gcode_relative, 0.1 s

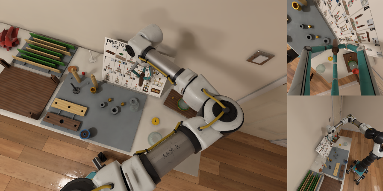R 287 -686 249, 0 1 -100, -53 -85 -1, 20, tips 0 -16 198, 15 8 199, -15 9 199. Base. Camera 36 -342 1001, 20 -33 -92, -69 -71 10

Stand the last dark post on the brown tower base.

G91 G1 X-17.7 Y-13.5 Z-4.7 A0.1 B0.0 C-3.5 S5.6
